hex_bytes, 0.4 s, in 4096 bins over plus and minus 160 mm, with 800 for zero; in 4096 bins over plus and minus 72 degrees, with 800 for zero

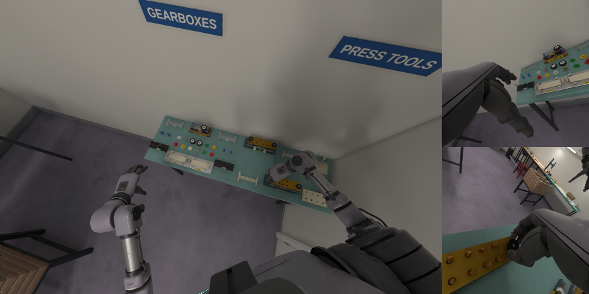R 296 848 139, 0 100 0, -90 0 -43, 20, tips 14 30 124, 22 66 125, 5 64 124, -11 40 62, -27 38 56. L -354 701 108, 1 97 23, 10 23 -97, 96, tips 15 12 123, 26 -105 124, 5 -106 125, -16 -106 122, -40 -102 103. Base. Camera 933, 0 93 36, 100 0 0

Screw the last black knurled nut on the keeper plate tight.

7FB80F80B8027FED4BF238008008007FF7EC8098007EF7FC7FF8077D57FF8077D8800800800800800800000800800800800800800800800800800800800800800800800800800
